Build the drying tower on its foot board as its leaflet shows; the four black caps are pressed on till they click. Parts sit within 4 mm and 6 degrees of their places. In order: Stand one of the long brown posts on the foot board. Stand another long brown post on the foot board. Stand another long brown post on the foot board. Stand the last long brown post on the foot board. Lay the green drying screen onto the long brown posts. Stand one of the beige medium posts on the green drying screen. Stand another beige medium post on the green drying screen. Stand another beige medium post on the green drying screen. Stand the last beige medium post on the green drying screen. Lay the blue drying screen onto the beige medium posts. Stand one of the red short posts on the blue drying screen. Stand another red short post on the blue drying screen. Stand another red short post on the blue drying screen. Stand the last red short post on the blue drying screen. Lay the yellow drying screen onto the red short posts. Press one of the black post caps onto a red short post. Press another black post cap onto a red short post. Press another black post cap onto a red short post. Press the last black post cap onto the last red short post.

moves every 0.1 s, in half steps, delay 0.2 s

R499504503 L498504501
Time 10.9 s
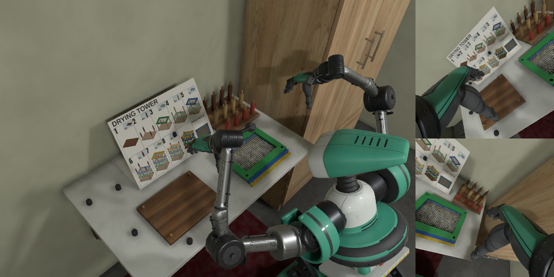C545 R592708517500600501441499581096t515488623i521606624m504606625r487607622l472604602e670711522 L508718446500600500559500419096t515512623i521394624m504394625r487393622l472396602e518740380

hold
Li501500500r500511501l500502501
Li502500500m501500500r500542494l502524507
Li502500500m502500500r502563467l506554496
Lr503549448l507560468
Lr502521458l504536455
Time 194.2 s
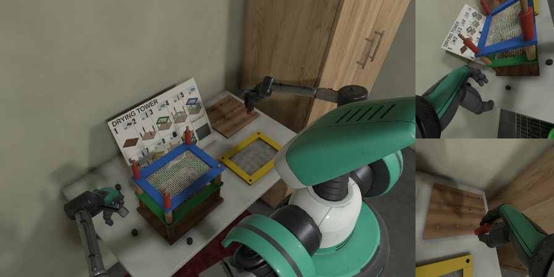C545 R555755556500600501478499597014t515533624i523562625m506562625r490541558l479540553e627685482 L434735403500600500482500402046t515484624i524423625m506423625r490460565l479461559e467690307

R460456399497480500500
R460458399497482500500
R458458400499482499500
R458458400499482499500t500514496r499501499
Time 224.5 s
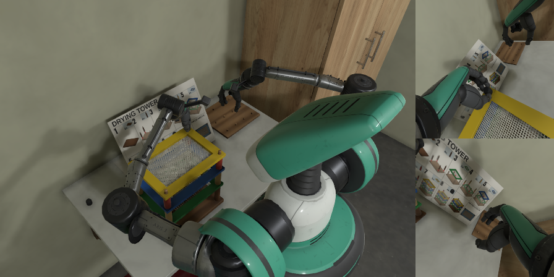C545 R528718515504600497429505570046t515516625i524577625m506577625r490541566l478539560e628674481 L488709477518598502512500401012t516466623i524438625m506440624r490457556l478458551e456685373

L501492499t502481493i498511496m500509496l500500499
Lt502482494i498510497m500508496
hold
L500500500
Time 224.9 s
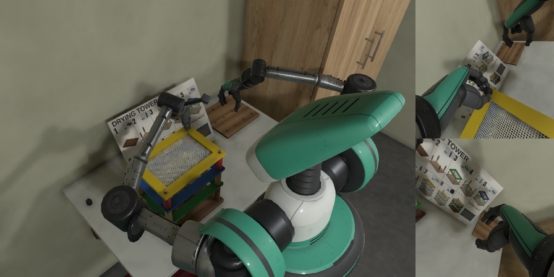C545 R528718515504600497429505570046t515516625i524577625m506577625r490541566l478539560e628674481 L488707476518598502512500401012t515467624i524438625m506441624r490457556l478458551e456683373

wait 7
L500506500
L500510500
L500514500
L501512499
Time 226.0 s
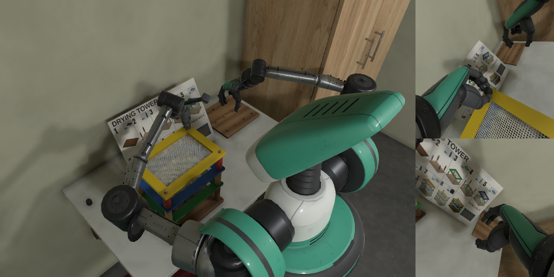C545 R528718515504600497429505570046t515516625i524577625m506577625r490541566l478539560e628674481 L488707477518598502512500401013t515467624i524438625m506440624r490457556l478458550e456683373

hold
hold
hold
L500504500
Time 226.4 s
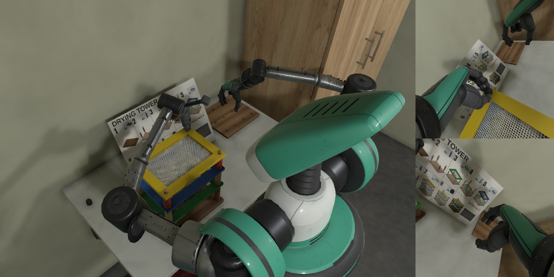C545 R528718515504600497429505570046t515516625i524577625m506577625r490541566l478539560e628674481 L488709477518598502512500401013t515467624i524438625m506440624r490457556l478458550e456684373

hold
L501506499
Lt502478491i498513495m499510495
Lt502479492i498512496m499510496
Lt503476490i497514495m499511495
Lt504472488i497515494m500513493
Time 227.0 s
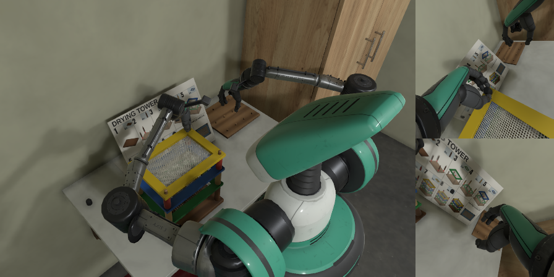C545 R528718515503600497429505570046t515516625i524577625m506577625r490541566l478539560e628674481 L488709477518598502512500401013t515467624i524438625m506440624r490457556l478458550e456684373

Lt503477491i497512496m500511495
L500504500t501492498i499504499m500504499
L500502500t500501500i500499500m499500500
Lt500501500m500499500
Lt500502500i500499500m500498500
L500502500t500502500i500498500m500497500
L499496499t500506500i500494500m500493500r500501502l500501501
L499480499t500509500i500491500m500490501r500503503l501503503
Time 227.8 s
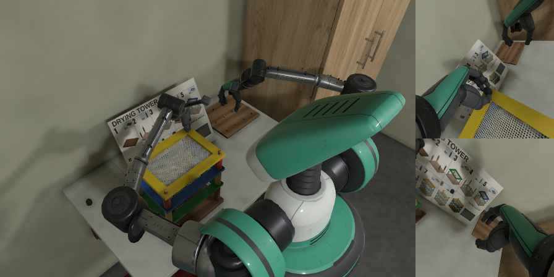C545 R528718515503600497429505570046t515516625i524577625m506577625r490541566l478539560e628674481 L488709477518598502512500401016t515469624i525437625m506439624r490457556l478458550e456684373

L497464497i499494500r500502506l500501504
L480452493500498503500r500501504l501501503
L455450487500494503500m501498500r500500503l501500505
L425474478499488504500r500500502
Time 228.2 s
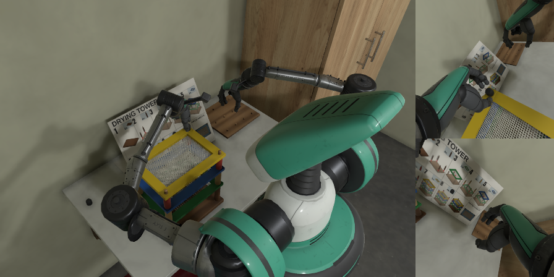C545 R528718515504600497429505570046t515516625i524577625m506577625r490541566l478539560e628674481 L488705476518598502512500401033t515477624i524428625m506429625r490460559l478460553e456682373

L404508472499484504500r500500502l500500504
L394528468499484504500r500500502l500500502e475500450
L396538468497484506500r500500502e479504454
L404546469497484506500r500500502e484512458
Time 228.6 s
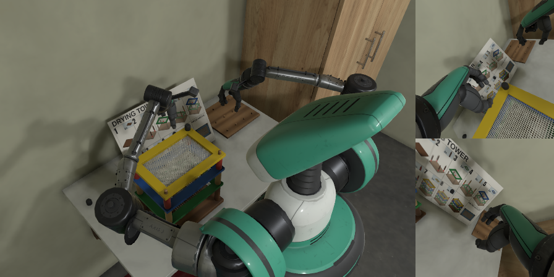C545 R529718515503600497429505570046t515516625i524577625m506577625r490541566l478539560e628674481 L474699472515599502519500402036t515478624i524428625m507428625r490460563l479461558e453680367

L409558472499486504500e487518461
L412564475499486504500e488518462
L415570474497486506500
L417574476497488506500
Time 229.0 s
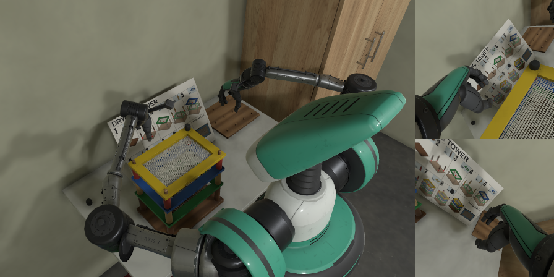C545 R528718515503600497429505570046t515516625i524577625m506577625r490541566l478539560e628674481 L454709465511599502530499405036t515478624i524428625m507427625r490460565l479461559e450683358

L418574477499488504500
L420576476499486504500
L420574476499486504500
L418574474500488506500
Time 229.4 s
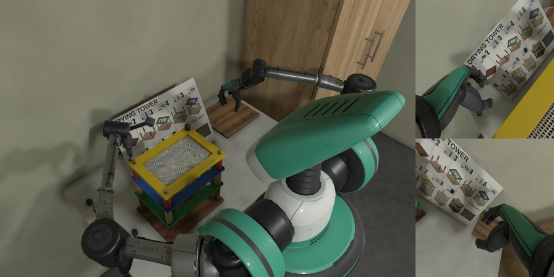C545 R528718515503600497429505570046t515516625i524577625m506577625r490541566l478539560e628674481 L436723459508600502539498408036t515479624i524428625m507427625r490460566l479461559e449688351

L418574474500488506500
L420574476499488504500e503512497
L418574477499486504500
L418572477500486506500
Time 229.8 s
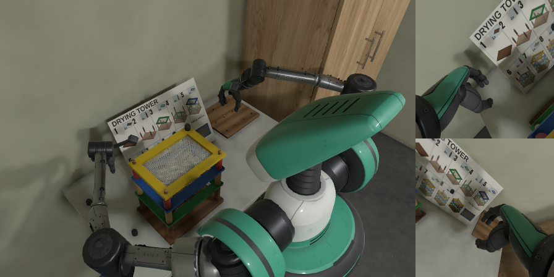C545 R528718515503600497429505570046t515516625i524577625m506577625r490541566l478539560e628674481 L419739453505600502547499412036t515479624i524428625m507427625r490460566l479461559e449693348

L421574477497488506500
L427576480499488504500
L441576484500490506500
L461570489
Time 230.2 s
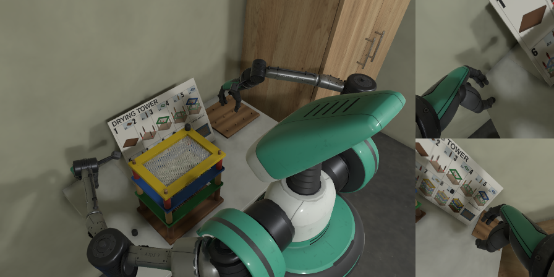C545 R528718515503600497429505570046t515516625i524577625m506577625r490541566l478539560e628674481 L402754447502600500555499417036t515479624i524428625m507427625r490460566l479461559e451696351

L481554497500498503500
L496532499
hold
L500502500
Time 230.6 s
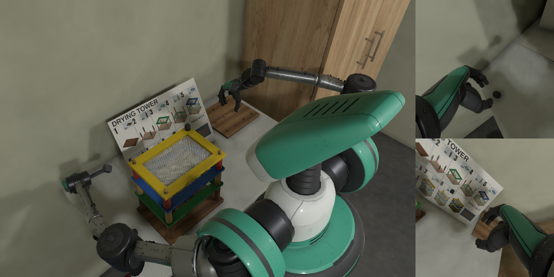C545 R528718515504600497429505570046t515516625i524577625m506577625r490541566l478539560e628674481 L393768444500600500559500419036t515479624i524428625m507427625r490460566l479461559e454701357

hold
L500506500
L504524501
L507542501500498500500
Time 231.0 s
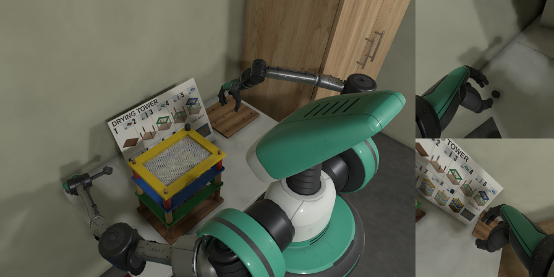C545 R528718515503600497429505570046t515516625i524577625m506577625r490541566l478539560e628674481 L393769444500600500559500419036t515479624i524428625m507427625r490460566l479461559e454702357

L504550501
L500544500
L500528500
hold
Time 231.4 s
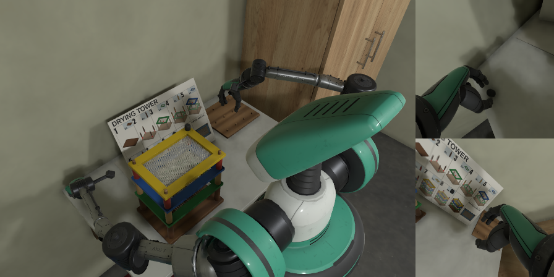C545 R528718515504600497429505570046t515516625i524577625m506577625r490541566l478539560e628674481 L394776444500600500560500420036t515479624i524428625m507427625r490460566l479461559e456704360

hold
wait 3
L499500501
hold
L499500501
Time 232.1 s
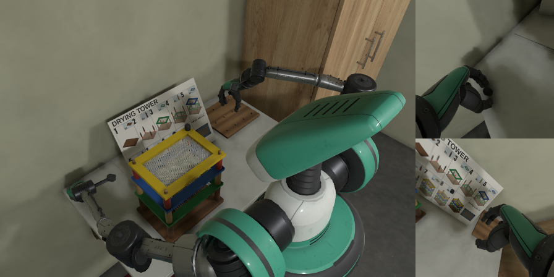C545 R528718515504600497429505570046t515516625i524577625m506577625r490541566l478539560e628674481 L394779444500600500560500420036t515479624i524428625m507427625r490460566l479461559e458705361

hold
hold
Lt500495500i500505500m500505500
Lt500490500i500511500m500511500
Lt500489500i500512500m500512500
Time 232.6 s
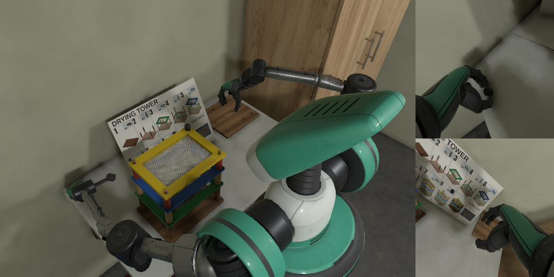C545 R528718515504600497429505570046t515516625i524577625m506577625r490541566l478539560e628674481 L394778444500600500560500420036t515479624i524428625m507427625r490460566l479461559e458705362

Lt500499500i500501500m500501500
Lt501494499i499502499m500502499r500500499l500500499
Lt502488497i499505498m499505498r500500497l500500497
Lt502485496i499508498m499508497l501500497
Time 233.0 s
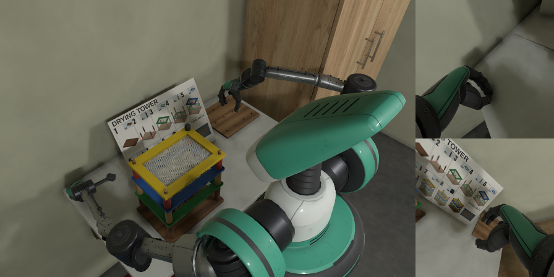C545 R528718515504600497429505570046t515516625i524577625m506577625r490541566l478539560e628674481 L394778444500600500560500420018t515470624i524438626m507438625r490460566l479461559e458705362

Lt501487496i499508498r500500497
L500492500t501487496i499508498r500500497l501499498
L500470500m500506498l500500498
L506444500500502500500r500500497l500500498e473470465
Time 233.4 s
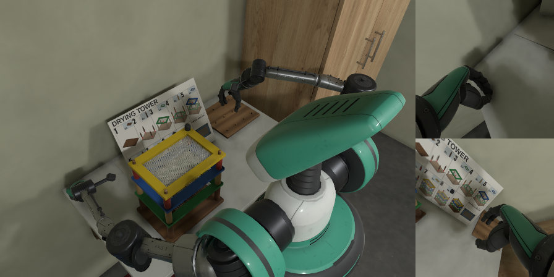C545 R528718515504600497429505570046t515516625i524577625m506577625r490541566l478539560e628674481 L394779444500600500560500420014t515467624i523438625m506439625r490460562l479461556e458705362

L517422496500506500500l500500498
L531408493500508500500r500499497l500499498
L541402491501512499500
L549402490500514497500
